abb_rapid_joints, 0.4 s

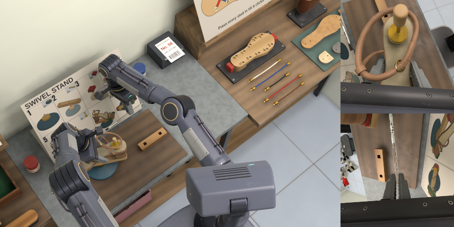R joints 1 82 21 22 -39 104 -84, 610 -172 928, -40 -4 -91, 91 8 -40, 4. L joints -12 60 -5 74 16 58 65, 528 11 927, -21 -46 -87, -90 43 0, 51. Torso joints 589. Base. Camera -161 325 2590, 35 -32 -88, -62 -78 4
T_ROB_R: MoveAbsJ [0.7,81.7,20.9,22.2,-39.0,104.4,-83.7], vmax, fine, tool0;
T_ROB_R: g_MoveTo 4.4;
T_ROB_L: MoveAbsJ [-11.6,60.2,-5.1,74.0,16.2,58.0,65.3], vmax, fine, tool0;
T_ROB_L: g_MoveTo 51.1;
Set_torso [589.3];
Set_base [0.0,0.0,0.0];

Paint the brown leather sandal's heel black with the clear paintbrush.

T_ROB_R: MoveAbsJ [0.4,80.8,18.8,22.5,-41.4,103.1,-85.8], vmax, fine, tool0;
T_ROB_R: g_MoveTo 0.0;
T_ROB_L: MoveAbsJ [-11.6,60.3,-5.2,73.9,16.2,58.1,65.4], vmax, fine, tool0;
T_ROB_L: g_MoveTo 32.5;
Set_base [0.1,-0.1,0.0];
